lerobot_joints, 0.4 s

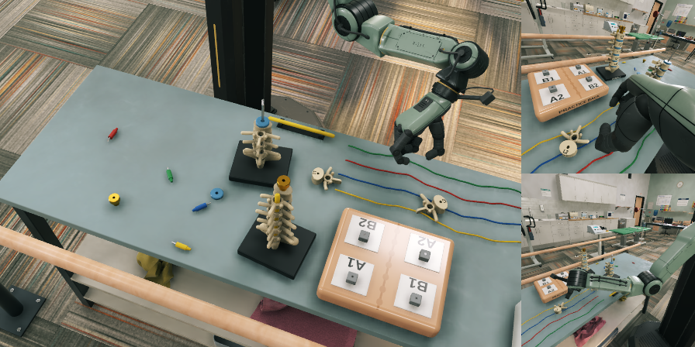R joints 8 32 77 -47 -102 111, 677 -256 121, 33 -26 -91, -57 -82 3, 26, tips 22 25 128, 22 88 131, 8 52 89, -14 48 80. Torso joints 631. Base. Camera 867 -1078 1097, -38 46 -81, 77 64 1
{"j1.pos": 8.3, "j2.pos": 32.3, "j3.pos": 76.6, "j4.pos": -46.5, "j5.pos": -102.1, "j6.pos": 111.5, "grip.pos": 23, "thumb_x.pos": 21.8, "thumb_y.pos": 24.9, "thumb_z.pos": 128.5, "index_x.pos": 22.4, "index_y.pos": 87.7, "index_z.pos": 130.7, "middle_x.pos": 8.3, "middle_y.pos": 52.2, "middle_z.pos": 89.4, "ring_x.pos": -13.5, "ring_y.pos": 48.3, "ring_z.pos": 79.5, "t1.pos": 630.7, "forward.pos": 0.0, "left.pos": 0.0, "turn_left.pos": 0.0}

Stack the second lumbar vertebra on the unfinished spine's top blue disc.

{"j1.pos": 6.1, "j2.pos": 40.3, "j3.pos": 61.3, "j4.pos": -45.7, "j5.pos": -97.0, "j6.pos": 117.1, "grip.pos": 22, "thumb_x.pos": 21.8, "thumb_y.pos": 25.4, "thumb_z.pos": 128.5, "index_x.pos": 22.5, "index_y.pos": 87.6, "index_z.pos": 130.7, "middle_x.pos": 8.3, "middle_y.pos": 52.2, "middle_z.pos": 89.5, "ring_x.pos": -13.6, "ring_y.pos": 48.3, "ring_z.pos": 79.0, "t1.pos": 630.6, "forward.pos": 0.0, "left.pos": 0.0, "turn_left.pos": 0.0}
